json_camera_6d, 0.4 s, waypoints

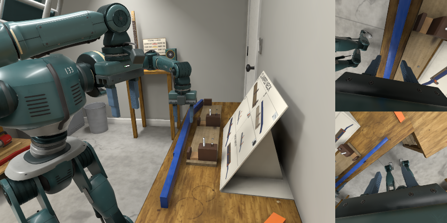R -105 -9 579, 7 93 35, -60 32 -73, 56. L 68 33 973, 6 94 33, 97 2 -23, 54. Base. Camera 1338, -7 -93 -35
{"right": {"position": [-0.105, -0.009, 0.579], "rotation": [0.795, 0.160, -0.585, -0.602, 0.320, -0.731], "gripper": 0.056}, "left": {"position": [0.068, 0.033, 0.973], "rotation": [0.226, -0.334, 0.915, 0.972, 0.021, -0.232], "gripper": 0.054}, "base": [0.000, 0.000, 0.000]}

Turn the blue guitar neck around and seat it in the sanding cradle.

{"right": {"position": [-0.105, -0.009, 0.579], "rotation": [0.795, 0.159, -0.585, -0.602, 0.320, -0.731], "gripper": 0.056}, "left": {"position": [0.073, 0.086, 0.988], "rotation": [0.205, -0.351, 0.914, 0.976, 0.005, -0.217], "gripper": 0.054}, "base": [0.000, 0.000, 0.000]}
